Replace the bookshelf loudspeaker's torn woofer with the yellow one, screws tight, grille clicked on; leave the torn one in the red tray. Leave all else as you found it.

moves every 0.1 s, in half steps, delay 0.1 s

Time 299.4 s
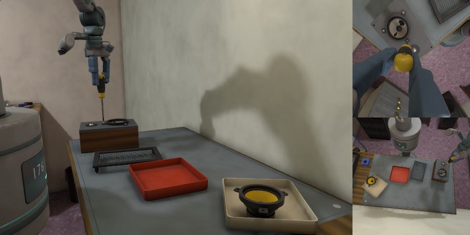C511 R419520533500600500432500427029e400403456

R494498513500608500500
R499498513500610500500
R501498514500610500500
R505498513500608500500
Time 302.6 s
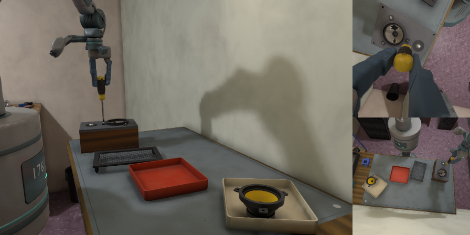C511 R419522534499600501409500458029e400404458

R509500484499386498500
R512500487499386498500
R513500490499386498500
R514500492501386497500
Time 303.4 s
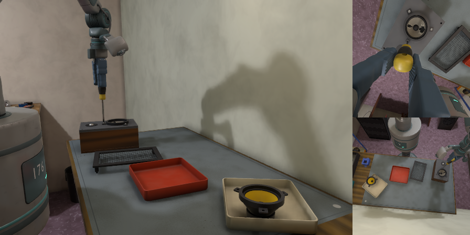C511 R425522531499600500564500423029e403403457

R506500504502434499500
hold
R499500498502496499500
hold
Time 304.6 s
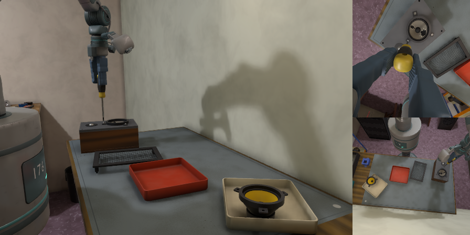C511 R425520531500600501564500423029e403402455

R481498497498608501500
R483498500498608501500
R484498504498608501500
R486498508500608500500
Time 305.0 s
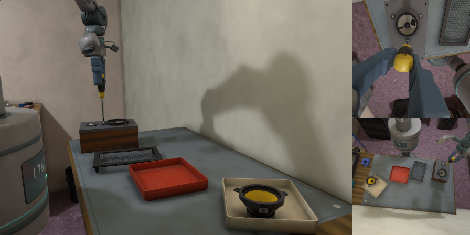C511 R422520531500600500497500400029e401402455

R487498510500608500500
R489496511501608502500
R492496512501610502500
R496498512500610500500
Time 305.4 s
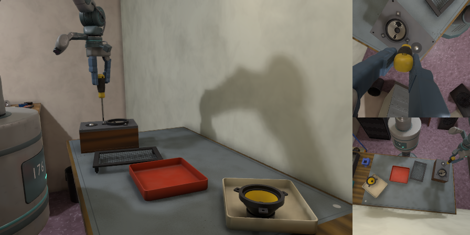C511 R419520534499600500418499443029e400403457

R500498515500608500500
R503498514500608500500
R506498510500608500500
R510496509502608499500
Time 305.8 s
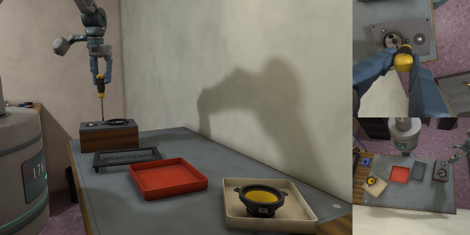C511 R419521537499600499401499512029e400405459

R512496508502608499500
R512498504500610500500
R513498501500610500500
R514496499499608498500
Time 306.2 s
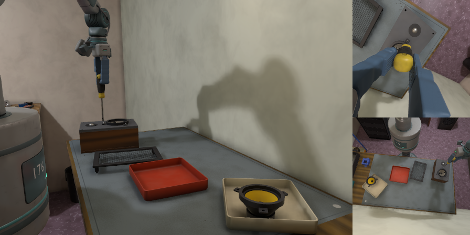C511 R422521539499600500442499582029e402406461

R515496494499608498500
R513498490499608498500
R511498489499602498500
R505500491499562498500
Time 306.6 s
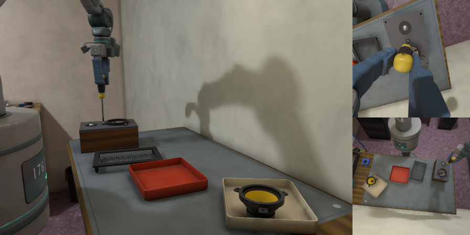C511 R426521538499600500531500595029e403407461

R500502496500520500500
R499506498500504500500
R499506498
hold
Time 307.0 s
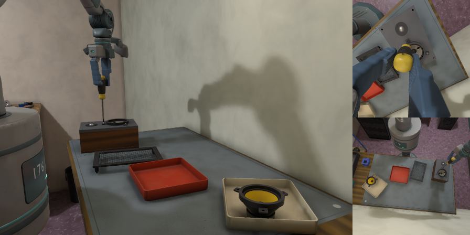C511 R427522538500600500548500588029e404407461

R497500497
hold
hold
R497500499500484500500
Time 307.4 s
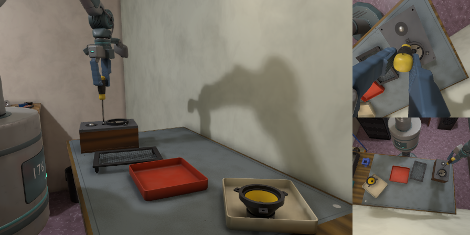C511 R426522538500600500548500588029e404407461

R496500500500468500500
R494500500500464500500
R493500498502464499500
R495500498502472499500
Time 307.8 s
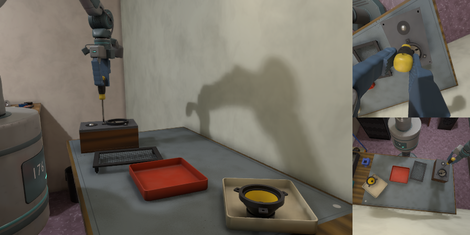C511 R426522539500600500528500596029e404407461

R495500498500482500500
R496502500500486500500
R497502499500488500500
R497502497500488500500
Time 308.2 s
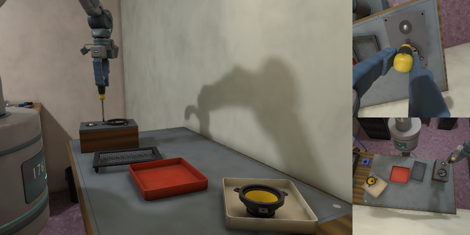C511 R425522539500600500515500599029e403407461

R495500498500486500500
R495500498500476500500
R493502498500468500500
R493500498500464500500
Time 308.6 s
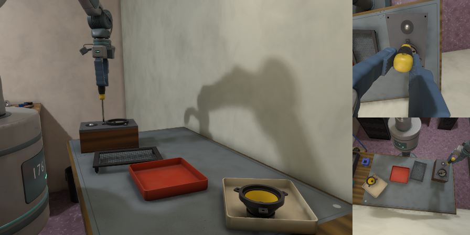C511 R425522539500600500500500600029e403407462

R493500498500464500500
R492502497500472500500
R494502496502482499500
R497502497500486500500
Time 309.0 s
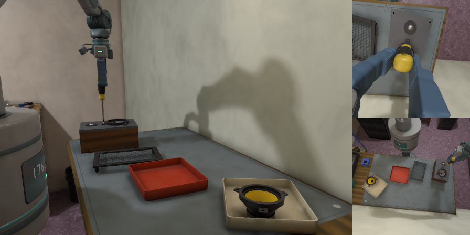C511 R424522539500600500478500598029e403407462

R497502497500488500500
R497502497500488500500
R494502496502484499500
R494502496500476500500
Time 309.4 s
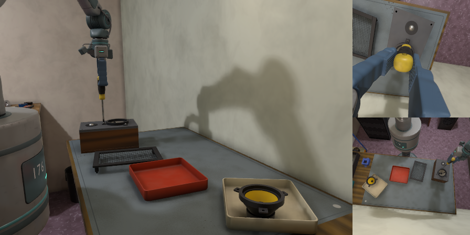C511 R423522539500600500469500595029e403407462

R492502497500470500500
R495502498500480500500
R497502497500492500500
hold
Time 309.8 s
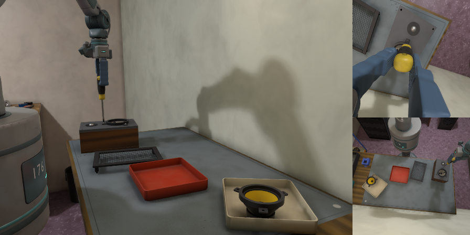C511 R423522540500600500455500589029e402407462

hold
R491502493502454499500
R484502491502408499500
R482502488500390500500
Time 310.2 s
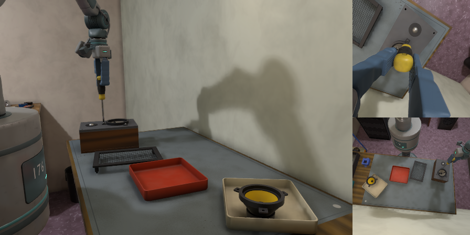C511 R422522539500600501435500576029e402407461

R486502486498388501500
R489502483500390500500
R492500480500390500500
R494500481500388500500
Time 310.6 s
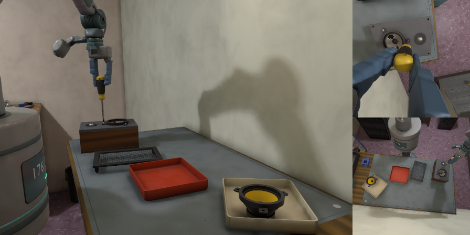C511 R419522536500600501400500503029e400405460

R499502481497388499500
R502500482497390499500
R505500481499390498500
R509500484499390498500
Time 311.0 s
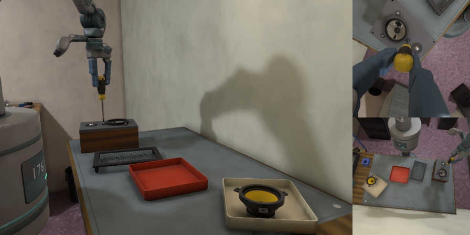C511 R419522533499600501424500435029e400404457

R512500487499390498500
R513500490499390498500
R514500492501390497500
R514500497501390497500
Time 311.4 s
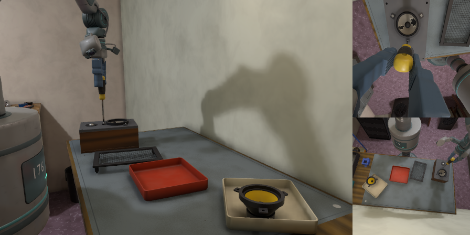C511 R422522531498600500508500400029e402403456

R514500499503390497500
R514500503503390497500
R513500506503398497500
R506500504501436497500
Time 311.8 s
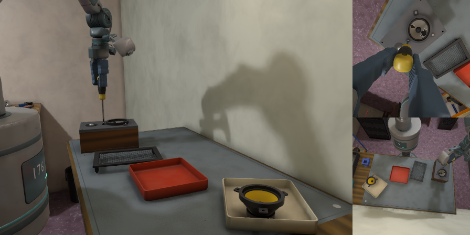C511 R426522531499600500579501439029e403404457

hold
R499500498
hold
R499498498
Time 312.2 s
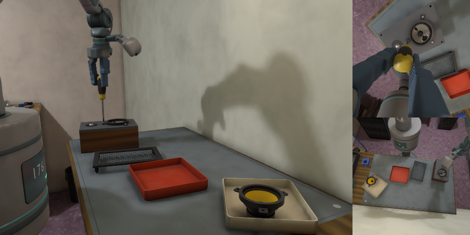C511 R426522532499600500589500454029e404404457

R497490497
R496482495501502497500
R495484493502516499500
R493492492500538500500
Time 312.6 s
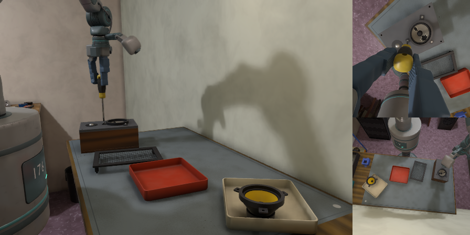C511 R426521532500600500589500454029e403403456

R489496494500570500500
R484498493500596500500
R483498494498606501500
R481498497498608501500
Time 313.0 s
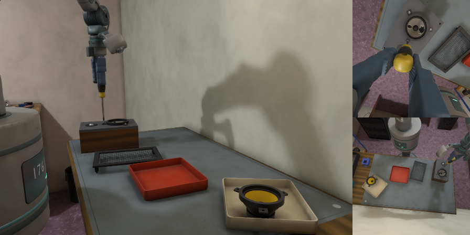C511 R424520531500600500547500412029e402402455

R482498503498608501500
R483496505501608502500
R485496506501608502500
R488498509500608500500
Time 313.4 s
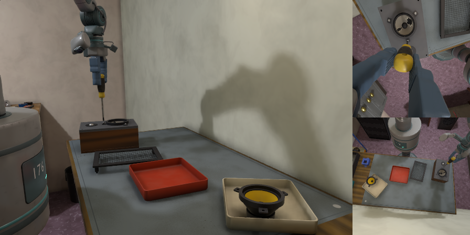C511 R420520532500600500467500406029e401402456

R490498513498608501500
R493498514500608500500
R496496512500608500500
R499496513503608501500
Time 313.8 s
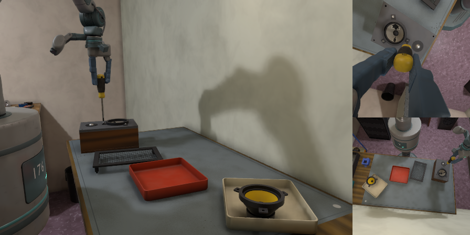C511 R419520535500600499408500461029e400404458

R503498514503610501500
R507498512500610500500
R510498509500608500500
R511496506500608500500
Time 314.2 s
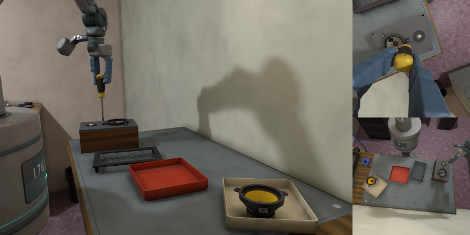C511 R420520538499600500409499542029e401405460

R512496504500608500500
R516496502499608498500
R516498498501608497500
R515498494501610497500
